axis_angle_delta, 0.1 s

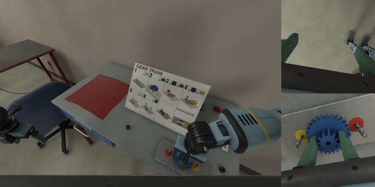R 284 -193 863, 0 -1 -100, 48 88 0, 40. L 334 493 910, -1 0 -100, 0 -100 0, 110. Base. Head 0 45. Camera 115 0 1430, 71 0 -71, 0 -100 0

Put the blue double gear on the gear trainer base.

right position: 0.0 0.1 -0.5; rotation: 0.98 -0.11 0.19 0.2; gripper: 3.0
left position: 0.0 0.0 0.0
base: 0.0 0.0 0.0
